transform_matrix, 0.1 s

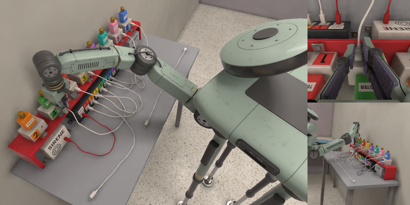R 625 461 168, 12 5 -99, -41 91 0, 13. Base. Camera -11 538 894, 45 -40 -80, -67 -74 0
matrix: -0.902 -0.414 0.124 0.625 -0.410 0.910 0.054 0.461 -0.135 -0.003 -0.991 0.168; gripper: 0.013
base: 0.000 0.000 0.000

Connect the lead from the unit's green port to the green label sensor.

matrix: -0.900 -0.413 0.140 0.634 -0.408 0.911 0.065 0.465 -0.155 0.002 -0.988 0.168; gripper: 0.000
